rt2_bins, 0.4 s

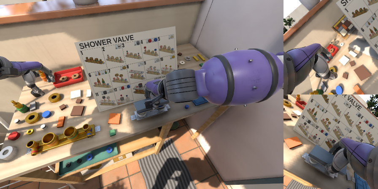R 453 -42 86, 0 0 -100, 94 35 0, 36, tips 15 22 124, 24 72 125, 6 73 125, -10 44 56. L 490 378 142, 0 0 -100, -100 -1 0, 52, tips 15 -13 124, 23 -80 125, 6 -80 126, -10 -40 66. Base. Head 0 52. Camera 174 0 487, 62 0 -78, 0 -100 0

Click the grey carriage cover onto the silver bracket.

0 128 128 120 128 128 128 199 128 128 128 128 128 128 128 128 128 128 128 128 128 128 128 128 128 128 116 128 128 128 128 128 128 128 128 128 128 128 128 128 128 128 128 128
